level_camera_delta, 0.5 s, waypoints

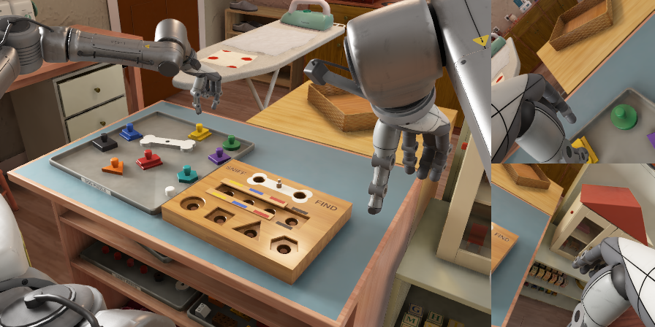R 203 319 501, 0 100 0, 71 0 70, 104, tips 9 -10 133, 25 112 135, 7 113 135, -11 113 131. L -104 491 1165, -5 100 0, -68 -3 -73, 23, tips 14 -23 134, 16 -78 136, 7 -47 80, -11 -43 71. Camera 611, 0 50 87, 100 -1 0

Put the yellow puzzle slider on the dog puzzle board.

R501500500 L474544544505473492499t500500500i499500500m500500500r500500500
